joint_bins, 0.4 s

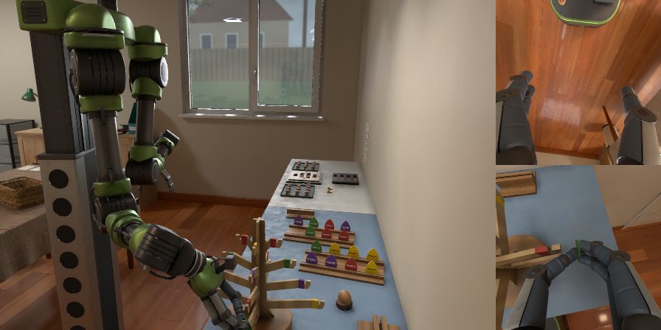R joints 55 3 100 52 -97 45, 468 -533 899, 61 -24 -76, -29 -96 7, 0, tips 0 -6 144, 12 7 146, -12 7 146. L joints 88 -27 133 -41 -103 -99, 17 422 887, 0 0 -100, -100 0 0, 126, tips 0 75 145, 12 -74 147, -12 -74 147. Torso joints 665. Base. Camera 516 -1208 1404, -4 97 -24, 100 4 0

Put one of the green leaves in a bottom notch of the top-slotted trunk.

128 128 124 125 130 123 1 128 128 128 128 128 128 128 128 128 128 128 128 128 128 128 255 128 128 128 128 128 128 128 128 128 128 128 128 128
